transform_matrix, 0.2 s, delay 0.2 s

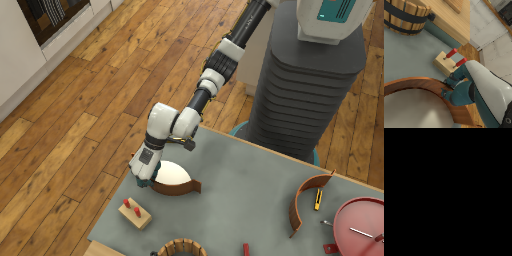R 597 -454 57, 0 -1 -100, 94 -34 1, 0, tips 15 39 124, 23 51 126, 6 50 125, -10 43 56, -22 42 51. Base. Camera 989 -239 940, -57 -13 -81, -22 97 0
matrix: 0.337 0.942 0.002 0.597 0.941 -0.337 -0.010 -0.454 -0.008 0.006 -1.000 0.057; gripper: 0.000; thumb: 0.015 0.039 0.124; index: 0.023 0.051 0.126; middle: 0.006 0.050 0.125; ring: -0.010 0.043 0.056; little: -0.022 0.042 0.051
base: 0.000 0.000 0.000

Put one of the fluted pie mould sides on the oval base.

matrix: 0.337 0.942 0.000 0.594 0.942 -0.337 -0.008 -0.453 -0.007 0.003 -1.000 0.056; thumb: 0.016 0.060 0.115; index: 0.022 0.041 0.121; middle: 0.005 0.042 0.120; ring: -0.011 0.043 0.056; little: -0.021 0.041 0.052
